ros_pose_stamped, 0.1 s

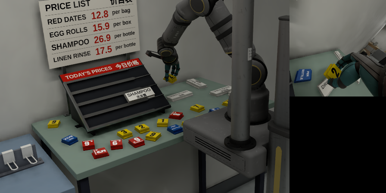R 521 -17 105, 29 2 -96, 37 -92 10, 35, tips 13 14 104, 18 62 105, 4 62 105. Base. Camera -725 858 574, 81 -48 -34, -53 -85 -7
pose: {position: {x: 0.5211, y: -0.0173, z: 0.1052}, orientation: {x: 0.970, y: 0.195, z: 0.146, w: 0.021}}
gripper: {position: 0.0350}
thumb: {thumb_x: 0.0128, thumb_y: 0.0142, thumb_z: 0.1044}
index: {index_x: 0.0177, index_y: 0.0617, index_z: 0.1050}
middle: {middle_x: 0.0037, middle_y: 0.0620, middle_z: 0.1052}
base: {forward: 0.0000, left: 0.0000, turn_left: 0.000}

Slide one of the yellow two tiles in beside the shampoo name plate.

pose: {position: {x: 0.4731, y: 0.0394, z: 0.1214}, orientation: {x: 0.968, y: 0.044, z: 0.248, w: 0.007}}
gripper: {position: 0.0205}
thumb: {thumb_x: 0.0137, thumb_y: 0.0288, thumb_z: 0.1017}
index: {index_x: 0.0174, index_y: 0.0526, index_z: 0.1031}
middle: {middle_x: 0.0037, middle_y: 0.0570, middle_z: 0.1042}
base: {forward: -0.0001, left: 0.0000, turn_left: 0.000}
